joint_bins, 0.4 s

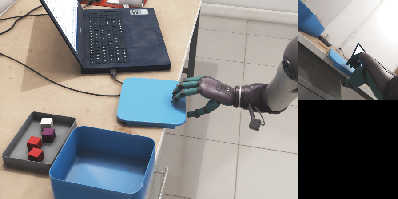R joints 54 74 -23 70 122 85 -143, 499 -495 9, 74 -4 -67, 67 8 74, 48, tips 15 16 125, 21 79 126, 4 79 125, -13 80 122, -27 78 110. Torso joints 560. Camera 411 452 723, 15 -79 -59, -98 -21 2

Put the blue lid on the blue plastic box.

132 134 143 139 150 142 98 117 128 131 128 128 126 128 128 127 128 128 127 128 128 128 128 128
